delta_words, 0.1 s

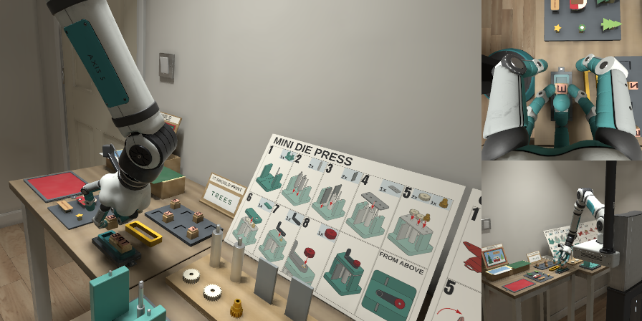R -251 352 599, -44 82 37, 88 47 1, 42, tips 0 -49 146, 47 -15 147, 11 14 149, 12 -17 93, -17 -6 149. Base. Camera 425, 3 30 95, 99 -11 0

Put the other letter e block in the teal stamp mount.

R down 4 tipaway 1 close 15t500500500i500500500m486488490r500500500l516510490 B500500500
